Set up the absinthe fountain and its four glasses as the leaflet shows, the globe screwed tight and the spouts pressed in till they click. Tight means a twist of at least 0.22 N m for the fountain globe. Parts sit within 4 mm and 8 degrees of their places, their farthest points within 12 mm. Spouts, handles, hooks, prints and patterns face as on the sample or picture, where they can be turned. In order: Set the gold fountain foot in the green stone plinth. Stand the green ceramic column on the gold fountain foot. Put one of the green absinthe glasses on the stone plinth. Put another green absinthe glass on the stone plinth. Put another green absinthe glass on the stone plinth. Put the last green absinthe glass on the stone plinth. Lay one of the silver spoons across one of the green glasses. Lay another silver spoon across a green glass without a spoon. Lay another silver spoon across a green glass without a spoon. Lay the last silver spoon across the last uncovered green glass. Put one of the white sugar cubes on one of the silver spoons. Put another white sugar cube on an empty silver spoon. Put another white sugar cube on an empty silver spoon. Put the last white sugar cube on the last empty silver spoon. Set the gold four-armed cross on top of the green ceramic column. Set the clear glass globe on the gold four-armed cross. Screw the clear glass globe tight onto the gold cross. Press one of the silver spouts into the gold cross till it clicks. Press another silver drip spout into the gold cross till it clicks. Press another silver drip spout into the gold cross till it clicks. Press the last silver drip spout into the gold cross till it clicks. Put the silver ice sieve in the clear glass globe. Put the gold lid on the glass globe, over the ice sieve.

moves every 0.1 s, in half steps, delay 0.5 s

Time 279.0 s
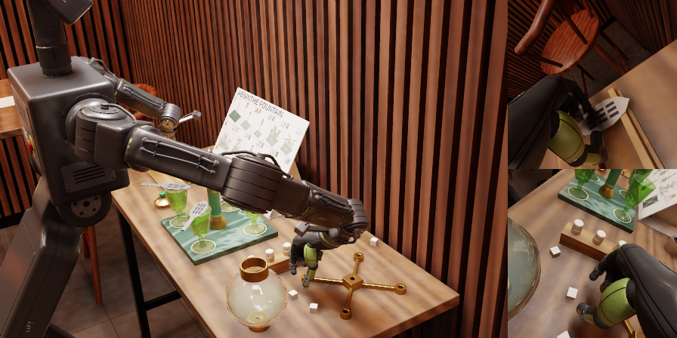C525 R513702524477597488454500589023t515520624i515573625m506543574r490540566l478539560e492613471 L410710722500600500550500414020t517479607i517431608m506456574r490460566l478461559e364617679

Lm500500497
Lm500500497r500500497
Lm500500497r500500497l500500498
L498496499
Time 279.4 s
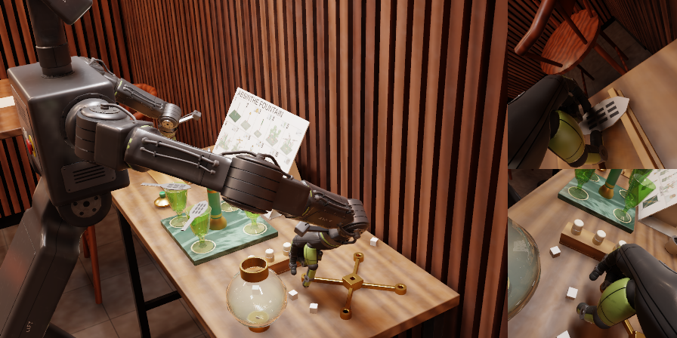C525 R513702524477597488454500589023t515520624i515573625m506543574r490540566l478539560e492613471 L410710722500600500550500414020t517478607i517431607m506456571r490460563l479461557e364617679

L500482497m500500497r500499498l500500498
L509464492500504500500
L531454471500520500500e492476504
L554454446500538500500m500499498r499499499l500499499e495478503
